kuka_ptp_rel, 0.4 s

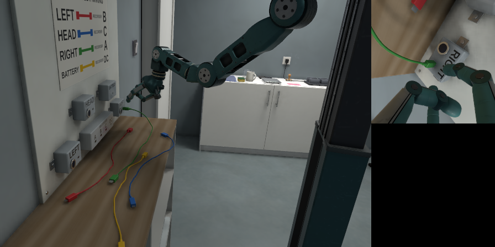R joints 24 43 64 5 -100 -38, 672 -186 110, 72 18 -67, 65 17 74, 40, tips 0 30 106, 24 14 152, -24 14 152. Torso joints 768. Base. Camera 128 901 455, 25 -91 -35, -96 -28 6

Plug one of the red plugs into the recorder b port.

PTP_REL {A1 0.00, A2 0.25, A3 -0.13, A4 0.00, A5 -0.14, A6 0.01}
GRIP(39.8)
SET_torso({t1 16.5})
